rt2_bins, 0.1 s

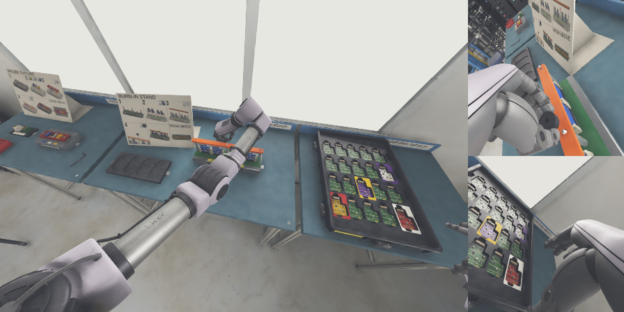R 593 -448 250, 30 -21 -93, 95 12 28, 96, tips 15 -12 123, 26 105 124, 5 106 125, -16 106 122, -40 102 103. L 638 351 188, 0 0 -100, 40 -92 0, 21, tips 15 -29 124, 22 -65 126, 5 -64 125, -12 -43 56, -28 -40 51. Base. Camera 222 39 744, 51 32 -80, 53 -85 0

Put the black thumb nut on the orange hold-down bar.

0 128 128 128 128 128 128 0 128 128 128 128 128 128 128 128 128 128 128 128 128 128 128 129 127 123 128 128 135 240 128 128 128 128 128 128 128 129 128 128 128 128 128 128 128 128 128 128
